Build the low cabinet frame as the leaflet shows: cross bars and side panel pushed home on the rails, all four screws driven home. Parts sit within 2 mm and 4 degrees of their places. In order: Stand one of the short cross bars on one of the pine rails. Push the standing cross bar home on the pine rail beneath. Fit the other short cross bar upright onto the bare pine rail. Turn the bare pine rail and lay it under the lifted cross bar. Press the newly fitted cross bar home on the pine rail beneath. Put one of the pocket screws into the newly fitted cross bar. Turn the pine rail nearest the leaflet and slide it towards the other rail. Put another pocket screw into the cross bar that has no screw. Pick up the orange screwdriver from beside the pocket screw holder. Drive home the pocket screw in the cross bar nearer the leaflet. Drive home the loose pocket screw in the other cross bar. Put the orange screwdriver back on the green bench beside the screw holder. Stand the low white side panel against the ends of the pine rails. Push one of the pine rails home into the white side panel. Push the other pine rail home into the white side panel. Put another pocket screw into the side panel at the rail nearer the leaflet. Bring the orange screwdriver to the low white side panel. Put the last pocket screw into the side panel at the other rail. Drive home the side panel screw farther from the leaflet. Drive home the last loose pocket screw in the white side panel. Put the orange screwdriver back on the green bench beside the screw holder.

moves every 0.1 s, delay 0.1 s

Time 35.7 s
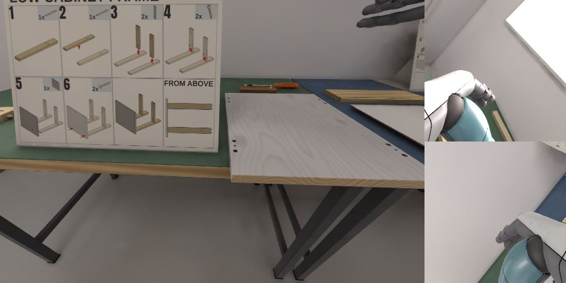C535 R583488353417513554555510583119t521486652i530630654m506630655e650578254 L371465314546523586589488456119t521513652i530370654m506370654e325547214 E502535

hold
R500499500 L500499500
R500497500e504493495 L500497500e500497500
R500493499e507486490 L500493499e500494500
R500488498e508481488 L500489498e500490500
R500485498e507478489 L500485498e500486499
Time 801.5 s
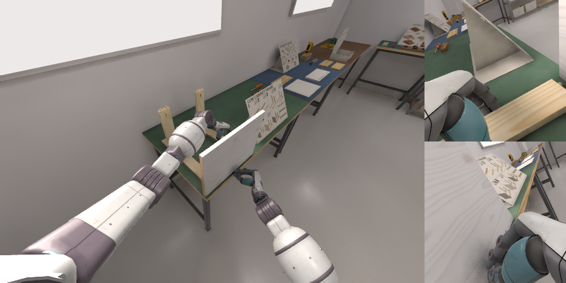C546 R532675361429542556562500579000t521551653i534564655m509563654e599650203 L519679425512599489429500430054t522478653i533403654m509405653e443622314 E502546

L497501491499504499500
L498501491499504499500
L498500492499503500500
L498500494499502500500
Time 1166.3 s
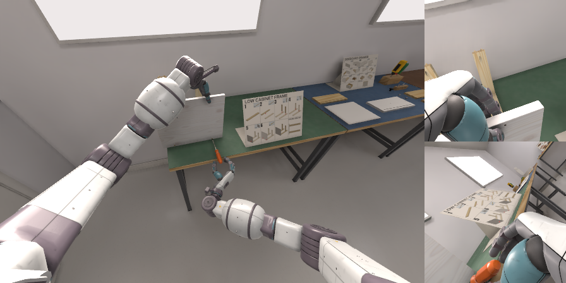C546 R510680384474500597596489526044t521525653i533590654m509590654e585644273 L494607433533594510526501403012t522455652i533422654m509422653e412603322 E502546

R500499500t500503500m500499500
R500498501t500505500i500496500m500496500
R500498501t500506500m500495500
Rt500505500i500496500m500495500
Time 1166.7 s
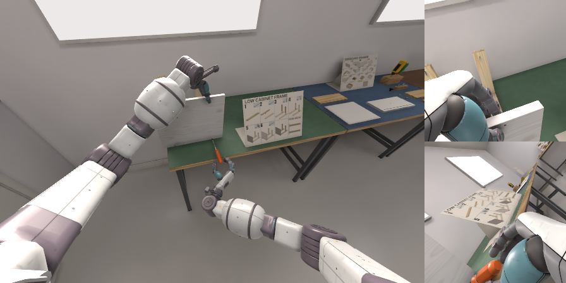C546 R510680384474500597596489526039t521529653i533588654m509588654e585644273 L494607433533594510526501403012t522455652i533422654m508422654e412603322 E502546

Rt500505500i500496500m500495500
Rt500504500i500496500m500495500
Rt500504500i500496500m500495500
Rt500504500i500496500m500495500
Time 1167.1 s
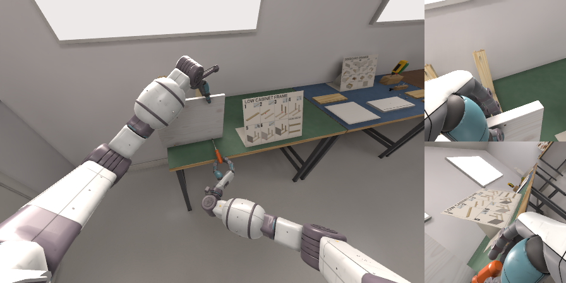C546 R510680384474500597596489526028t522534653i533583654m509582654e586644273 L494607433533594510526501403012t522455652i533422654m508422654e412603322 E502546

Rt500504500i500496500m500495500
Rt500504500i500496500m500495500
Rt500505500i500496500m500495500
Rt499500500i500496500m500495500
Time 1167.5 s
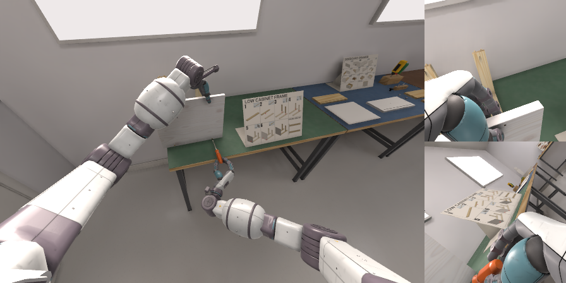C546 R510680384474500597596489526019t522538654i533579655m509576654e586644273 L494607433533594510526501403012t522455652i533422654m508422654e412603322 E502546

Rt500501500i500499500m500499500
Rt501512496i499495498m500496497
Rt502525492i499491497m499492496
Rt503532488i498487495m499487494
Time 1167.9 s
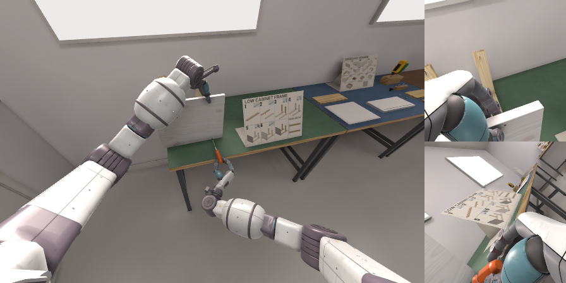C546 R510680384474500597596489526016t522539653i533577654m509574654e586644273 L494607433533594510526501403012t522455652i533422654m508422654e412603322 E502546

R499500502t503529489i498486495
R499499504500500502500i498485495
R498499504496500516500
R498499505492500531500
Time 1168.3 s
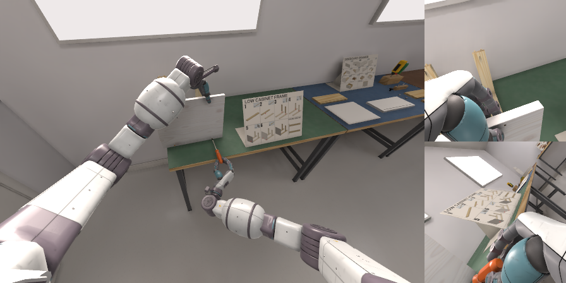C546 R510680384474500597596492526013t522542653i534577654m508573654e585644273 L494607433533594510526501403012t522455652i533422654m508422654e412603322 E502546

R497499505489501539500
R498499504489501541500
R498500504489501541500
R499500504489500541500
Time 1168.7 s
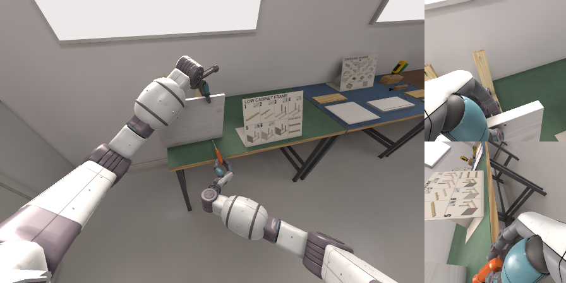C546 R510679385475499597587545522012t522542652i535577654m508573653e587646268 L494607434533594510526501403012t522455652i533422654m508422654e412603322 E502546

R498500504488500541500
R498500504488500541500
R498500504489500541500
R499500504489500541500
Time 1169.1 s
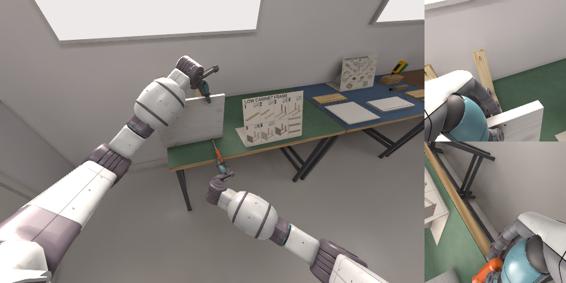C546 R509679385476501597549587511012t522542652i535577654m508572653e592647262 L494607434533594510526501403012t522455652i533422654m508422654e412603322 E502546

R499501503489500542500
R499502503489499542500
R498502503489499542500
R499501503489499542500t508529489
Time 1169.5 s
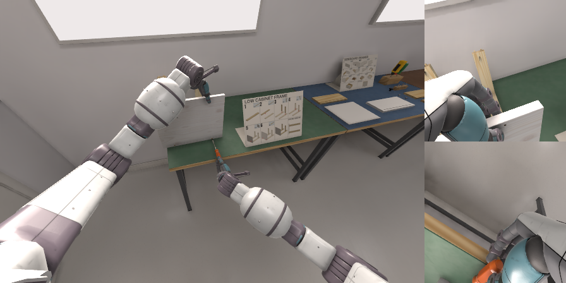C546 R509678385476501597494600497012t516541652i535574653m508573653e599646257 L494607434533594510526501403012t522455652i533422654m508422654e412603323 E502546

R499501503489500542500t512529490i497490497
R500501503489500542500e526485500
R499501503489499542500t515529490i496490496
R500500504489499541500
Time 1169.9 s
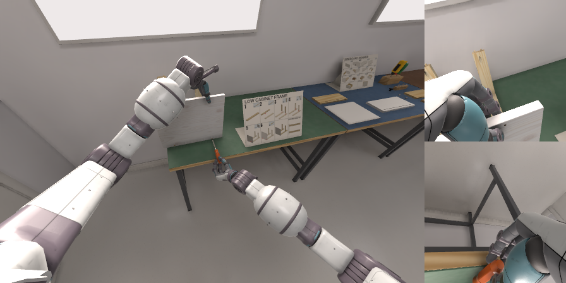C546 R509678385476502597441579484011t514542652i535574654m508573653e608642254 L494607434533594510526501403012t522455652i533422654m508422654e412603322 E502546

R501499504491499537500t516528490i496488496m500488495
R501499505492500533500
R501500506493500531500e530450552
R502500506492500534500e521452553
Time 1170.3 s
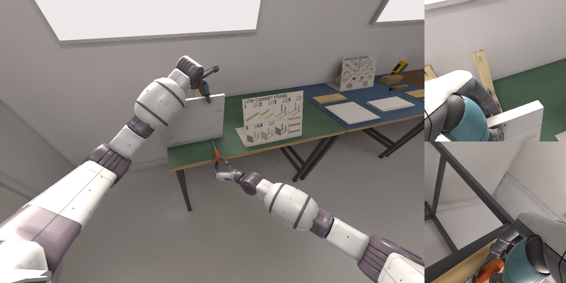C546 R509678385476502597411540477011t515543652i534575654m508573654e620631261 L494607434533594510526501403012t522455652i533422654m508422654e412603322 E502546

R502500506491499537500t516528490i497486495e509464545
R501500505490499540500e496482532
R500500505490499541500
R500500505490500542500i495483493m500491495
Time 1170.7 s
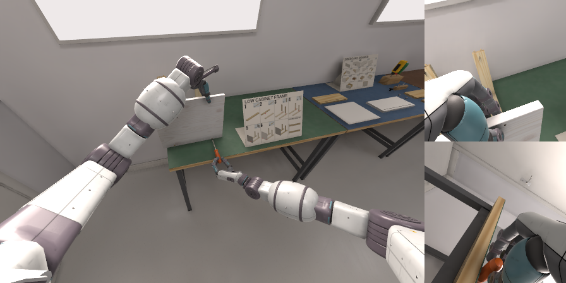C546 R510678385475503597404489475009t519544652i535578654m508570653e624619275 L494607434533594510526501403012t522455652i533422654m508422654e412603322 E502546

R500500505490501542500
R499501505490502542500t512526490i495480493m500494497e469525501
R500500504490502542500i496482494e466526500
R500500504490502542500e463528497
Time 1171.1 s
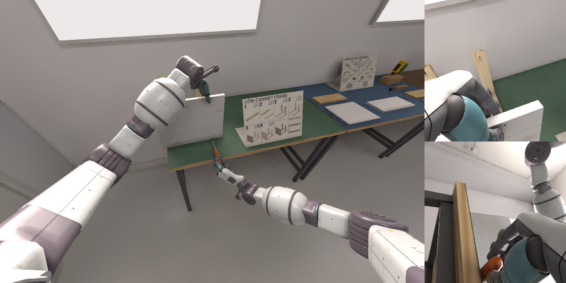C546 R510678385473504596425436482009t521544652i535579654m508568652e616625277 L494607434533594510526501403012t522455652i533422654m508422654e412603322 E502546

R500500504490502543500t512525490i496480493m500495498e461529494
R499502504490503543500e459529492
R499502504490503542500e459528491
R499502504490503542500e461525489
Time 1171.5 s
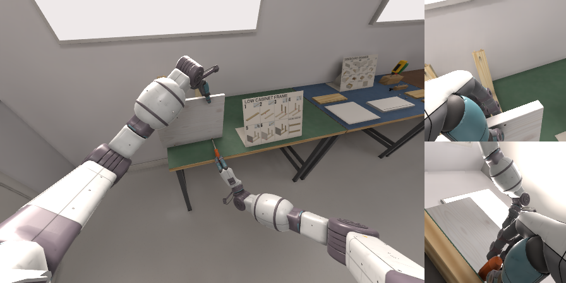C546 R510679385472503596472404495008t521545652i535579654m508568652e603635275 L494607434533594510526501403012t522455652i533422654m508422654e412603322 E502546

R500501504489503542500e463523488
R499501503489503542500e465521487
R499502503489504542500
R498503503488503542500e471517486
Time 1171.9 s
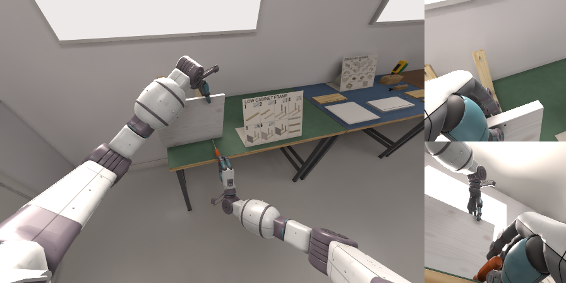C546 R510679386472501596528404509008t521545652i535579654m508568652e591643270 L494607434533594510526501403012t522455652i533422654m508422654e412603322 E502546

R498502503489503540500
R499501503492502526500
hold
R500501504499501503500 Lt501480492
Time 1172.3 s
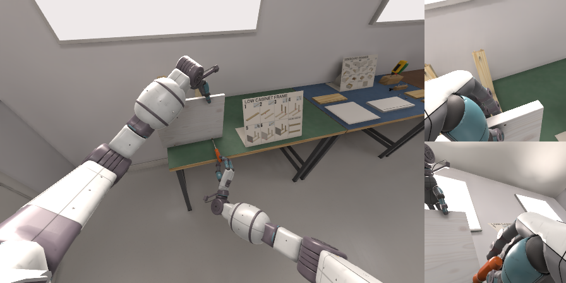C546 R510679386473501596565427519009t521545652i535579654m508568652e582649264 L494607434533594510526501403012t522455652i533422654m508422654e412603322 E502546

hold
Rt512525490m500496498
R499500503
R500501503500500493500
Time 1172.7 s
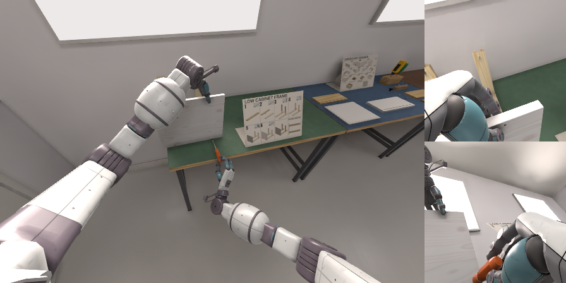C546 R510679386474500596566427518009t521545652i535579654m508568652e582649264 L494607434533594510526501403012t522455651i533422654m508422654e412603322 E502546

R501502503504500481500
R502503503506500475500e511491513
R501504503505500478500i495477492m500498499
R501504502503499486500t504513496i497488497m500499500
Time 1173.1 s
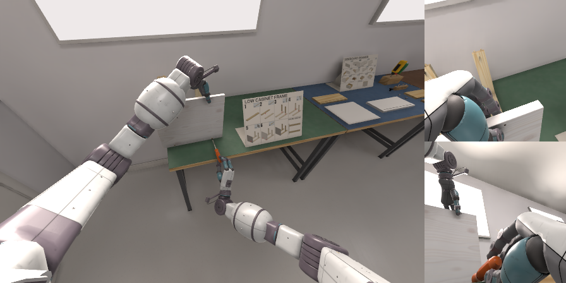C546 R510680386474501597546412513008t526544652i535580655m508566651e584647266 L494607434533594510526501403012t522455651i533422654m508422654e412603322 E502546

Rt497500500i501499500m500501501
Rt497500500i501500500m500503501
Rt497500500i501500500
Rt499500499i500500499m500503500
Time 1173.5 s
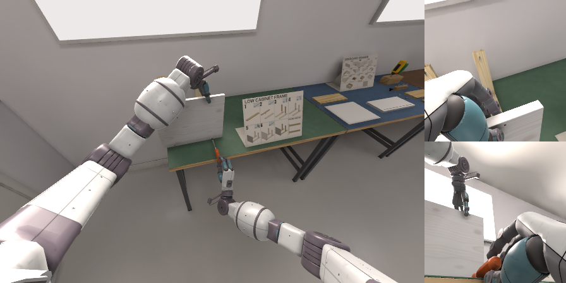C546 R511681386474501596539409512011t524542653i535581655m508566652e586646268 L494607434533594510526501403012t522455651i533422654m508422654e412603322 E502546

Rt500499499i500501499m500503500
Rt500495500i499504500m500508501
Rt499489500i499509500m501517502
Rt498486500i499509500m501518502
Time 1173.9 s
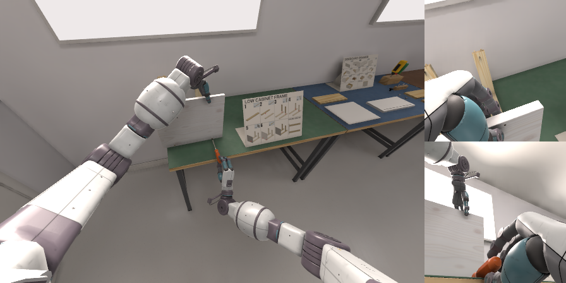C546 R511681386474501596539409512018t523539652i535584654m508572652e586646268 L494607434533594510526501403012t522455651i533422654m508422654e412603322 E502546

Rt499491501i499504500m501511502
Rt499497501i499499500m500504501
hold
Ri500497500
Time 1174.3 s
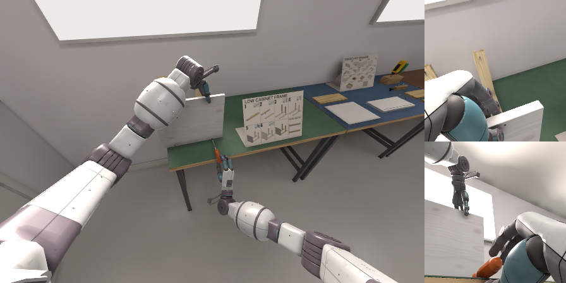C546 R510681386474501596539409512039t522529653i534589655m509586654e586646268 L494607434533594510526501403012t522455651i533422654m508422654e412603322 E502546

Ri500497500
Ri500498500
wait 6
R502499496506500478500t500497500i500503500m500504500
R503499491511499456500t500496500i500504500e535482509
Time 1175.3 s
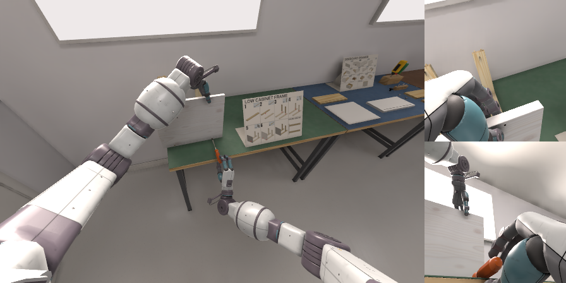C546 R510680386474501596538408512036t521530653i534586654m509586654e586646268 L494607434533594510526501403012t522455651i533422654m508422654e412603322 E502546

R506499489515499444500e549474512
R504499489515498444500e552470511
R503500488515498444500e554467508
R503499489515497444500e554463506
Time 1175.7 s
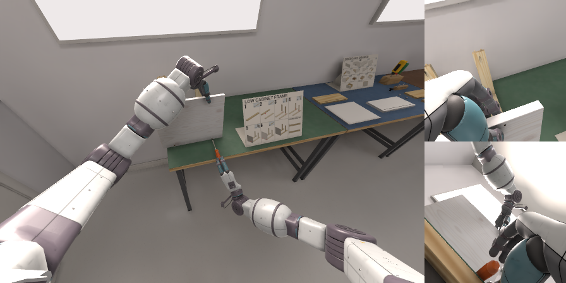C546 R512680381476502597465407493044t521526653i534590654m509590654e601638271 L494607433533594510526501403012t522455651i533422654m508422654e412603322 E502546

R502499493514497443500e550461505
R502499497514497443500e544462504
R500499499514497443500
R500500499513497445500
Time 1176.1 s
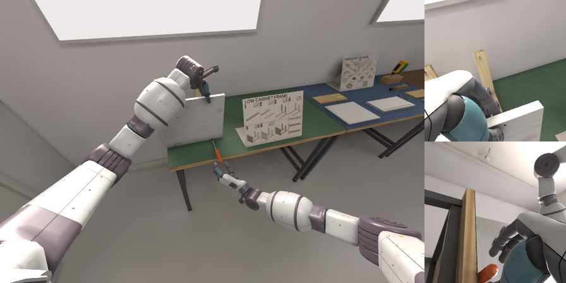C546 R512680379476500597410462478044t521526653i534590654m509590654e620624273 L494607434533594510526501403012t522455651i533422654m508422654e412603322 E502546

R500500499510498454500e520489490
R500499499508498464500
R499500499507498470500
R498499499507499472500
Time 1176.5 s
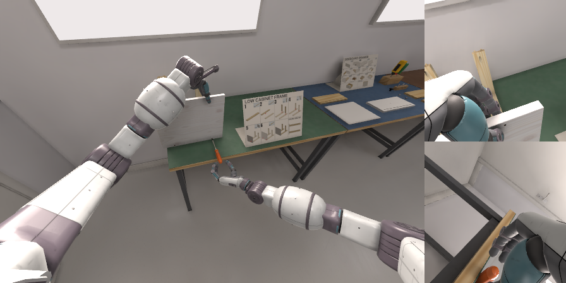C546 R512680378475500597406523475044t521526653i534590654m509590654e628620268 L494607433533594510526501403012t522455651i533422654m508422654e412603322 E502546

R499500499507499471500e476542453
R501501499507500469500e470541456
R502500501508501468500
R501501500509501463500
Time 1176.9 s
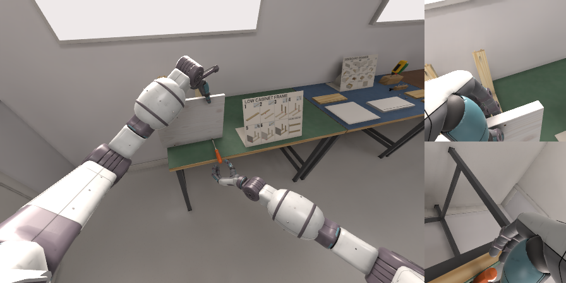C546 R512680378473500596425562478044t521526653i534590654m509590654e621633253 L494607434533594510526501403012t522455651i533423654m508422654e412603322 E502546

R500501500512501456500e462530483
R500500500514501449500
R499501500515502446500e460523499
R499499501515502445500
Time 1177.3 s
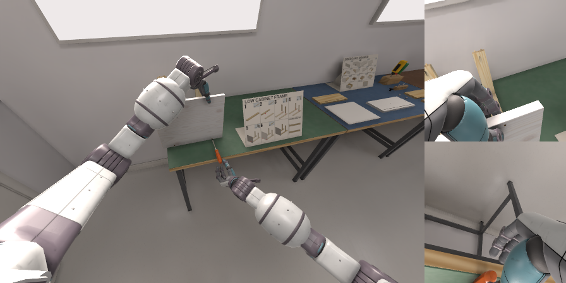C546 R512680378472501596477597493044t521526653i534590654m509590654e609643247 L494607433533594510526501403012t522455651i533423654m508422654e412603322 E502546

R497500501515501445500e463514511
R497500503516501445500
R495500506516501445500
R495500510516501445500
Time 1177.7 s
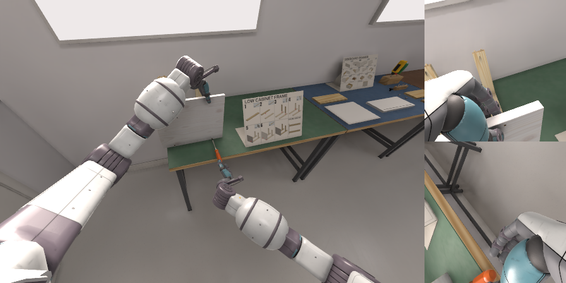C546 R512680379473501596551585514044t521526653i534590654m509590654e597648251 L494607434533594510526501403012t522455651i533423654m508422654e412603322 E502546

R494500511516501444500
R494501511516500444500
R494500511516500445500
R496500510513500457500
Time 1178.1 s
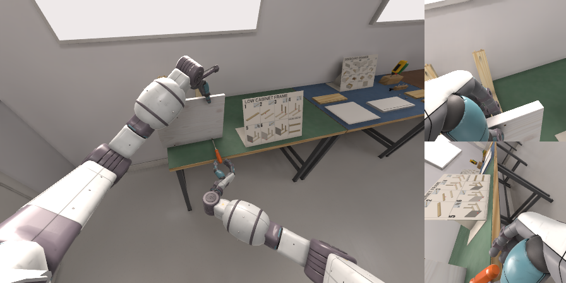C546 R511679383474501596595520525044t521526653i534590654m509590654e587648262 L494607433533594510526501403012t522455651i533423654m508422654e412603322 E502546

R497501506507500477500
hold
hold
hold
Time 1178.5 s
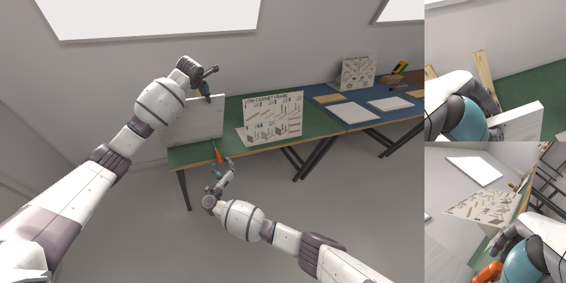C546 R510679385474500597596489525044t521526653i534590654m509590654e583647268 L494607433533594510526501403012t522455651i533423654m508422654e412603322 E502546

Rt500503500i500497500m500497500
Rt500506499i500499500m500499500
Rt500503500
R500500500t500502500i500499500m500499500
Rt501507499i500496499m500496499
Rt500501500i500499500m500499500
